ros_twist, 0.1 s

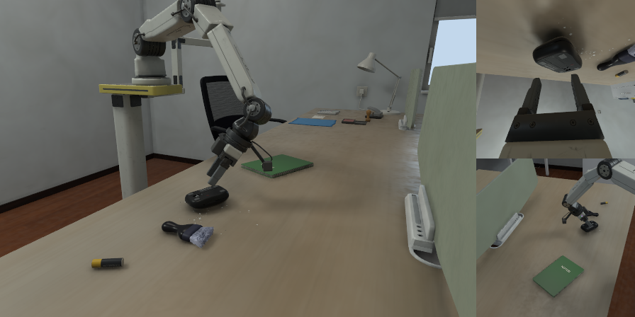R 521 -277 822, -48 -30 -82, 56 -83 -3, 49. Camera 885 -887 1071, -42 86 -28, 90 44 1

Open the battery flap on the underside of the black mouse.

twist: {linear: {x: -0.023, y: -0.021, z: 0.006}, angular: {x: 0.08, y: -0.02, z: -1.34}}
gripper: {position: 0.034}
